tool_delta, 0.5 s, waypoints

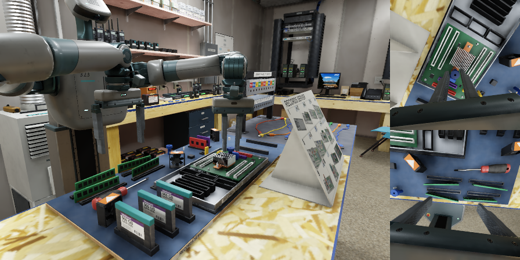R -224 215 681, 0 100 0, -63 0 -78, 128. L 121 246 742, 0 100 0, -100 0 -2, 31. Camera 325, 0 24 97, 100 0 0

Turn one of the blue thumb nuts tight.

R500500500 L500500499500500384499
